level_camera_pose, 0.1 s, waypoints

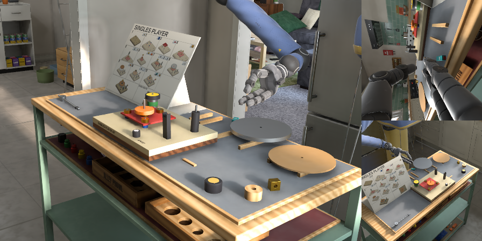R 238 405 1408, -65 26 -71, 16 97 20, 17, tips 0 -25 174, 15 14 190, -15 13 190. Base. Camera 500, 1 33 94, 100 -3 0
R560601602435526429516597520017t500500500i500500500m500500500 B500500500

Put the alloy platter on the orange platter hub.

R561601602435528429518596521017t500499502m500501501 B500501500
